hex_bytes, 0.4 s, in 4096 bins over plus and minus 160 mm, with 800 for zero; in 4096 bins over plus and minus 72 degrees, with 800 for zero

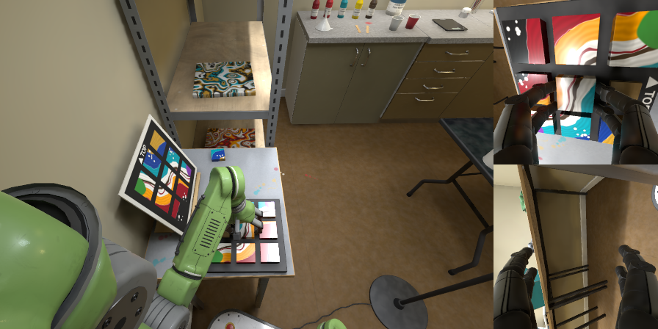R 230 911 -208, -7 36 -93, 3 93 36, 126, tips 18 -74 147, 18 74 147, -18 74 147, -18 -74 147. L -5 693 303, 17 99 0, -99 17 2, 52, tips 19 34 147, 18 -34 147, -18 -34 147, -18 34 146. Base. Head 20 51. Camera 1579, 0 78 63, 100 0 0

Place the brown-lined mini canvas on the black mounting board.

8008008008008008000008008008008008008008008008008008008008007FC8107BF8027FCB587F48097FA800800800800800800800800800800800800800800
